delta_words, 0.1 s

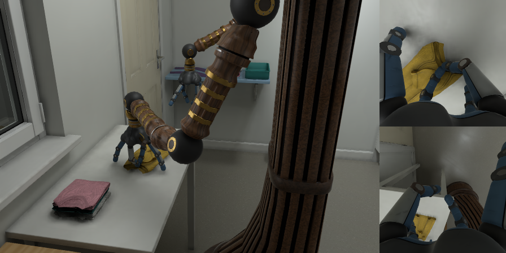R -2 591 1818, 1 100 0, 69 -1 -72, 20, tips 0 -20 179, 146 0 158, 0 20 179, -146 0 158. L -227 697 1277, 0 100 1, -34 1 -94, 0, tips 0 9 175, 116 0 177, 0 -4 171, -116 0 177. Base. Camera 1521, 0 38 92, 100 1 0

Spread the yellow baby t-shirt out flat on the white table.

R right 0 close 1t500499500m500500500r500500500 L up 8 tipnear 1t500484489i500500500m500521485r500500500 B500500500
